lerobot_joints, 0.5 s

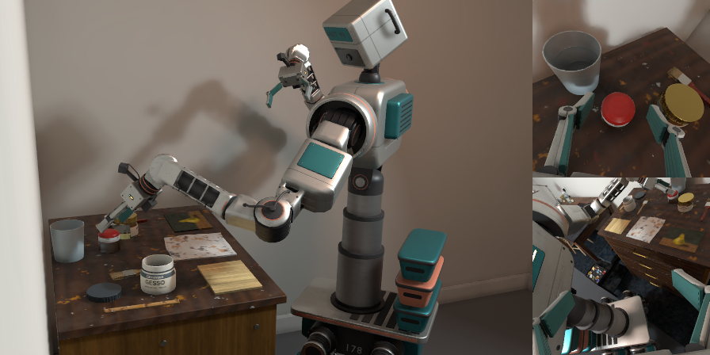R joints 66 35 -26 122 -99 111 -32, 365 -90 1249, -17 78 -60, 97 1 -25, 144. L joints 13 54 3 97 -149 77 -18, 638 590 953, 71 0 -71, 0 -100 0, 86. Torso joints 324. Camera -426 1910 1547, 38 -89 -26, -91 -40 2
{"right_j1.pos": 65.9, "right_j2.pos": 35.4, "right_j3.pos": -25.8, "right_j4.pos": 121.7, "right_j5.pos": -99.1, "right_j6.pos": 111.3, "right_j7.pos": -31.9, "right_grip.pos": 100, "left_j1.pos": 13.5, "left_j2.pos": 54.0, "left_j3.pos": 3.4, "left_j4.pos": 96.6, "left_j5.pos": -149.1, "left_j6.pos": 76.7, "left_j7.pos": -18.0, "left_grip.pos": 59, "t1.pos": 323.9}

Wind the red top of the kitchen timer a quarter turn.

{"right_j1.pos": 64.3, "right_j2.pos": 34.8, "right_j3.pos": -26.4, "right_j4.pos": 122.3, "right_j5.pos": -100.6, "right_j6.pos": 109.2, "right_j7.pos": -31.7, "right_grip.pos": 100, "left_j1.pos": 14.7, "left_j2.pos": 51.3, "left_j3.pos": 1.3, "left_j4.pos": 92.4, "left_j5.pos": -149.6, "left_j6.pos": 73.1, "left_j7.pos": -19.3, "left_grip.pos": 59, "t1.pos": 323.9}
